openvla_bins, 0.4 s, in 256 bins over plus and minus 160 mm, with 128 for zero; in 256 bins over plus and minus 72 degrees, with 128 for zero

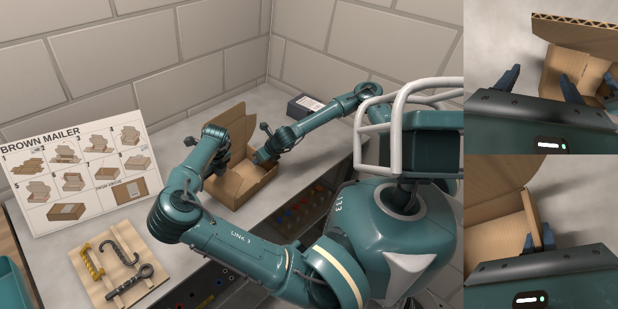R 98 23 1180, -37 38 85, 73 -45 52, 11. L -69 81 974, -12 61 78, 68 -52 51, 79. Base. Camera 825, 0 -74 -67

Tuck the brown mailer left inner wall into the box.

128 128 128 128 128 128 23 138 145 159 127 127 129 186 128 128 128
